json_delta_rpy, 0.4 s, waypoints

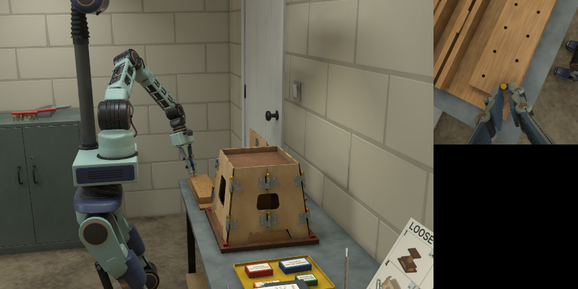R 344 399 76, 23 -27 -94, -76 -64 0, 11. Base. Camera 121 -1736 742, 15 96 -25, 99 -16 -2

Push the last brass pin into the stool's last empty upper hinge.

{"arm": {"position": {"x": -0.3, "y": -2.6, "z": 30.7}, "rotation": {"roll": 0.1, "pitch": 0.0, "yaw": 0.0}, "grip": 0.00}}
